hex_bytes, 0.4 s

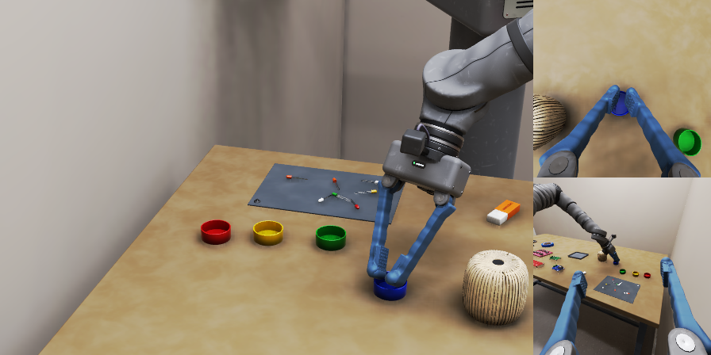R 41 348 1521, 12 7 -99, -97 -20 -13, 124. L 146 604 932, -36 82 -44, -77 0 64, 10. Camera 1487, 0 45 89, 100 1 0

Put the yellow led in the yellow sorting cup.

8008008008008008000007459515D582B6FE40CD28
